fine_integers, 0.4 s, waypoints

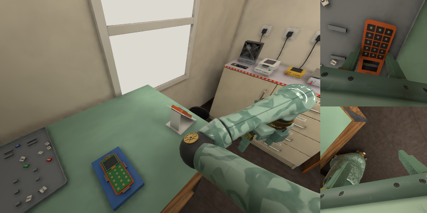R 402 -424 47, 0 0 -100, 2 -100 0, 110. L 466 616 27, 0 0 -100, -54 84 0, 57. Base. Camera 204 -18 461, 75 -17 -63, -21 -98 0
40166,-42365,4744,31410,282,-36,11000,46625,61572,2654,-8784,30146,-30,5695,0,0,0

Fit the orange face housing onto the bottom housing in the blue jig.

40159,-42369,4745,31411,282,-27,11000,46591,61540,3242,-8783,30156,-30,4679,-11,12,-1
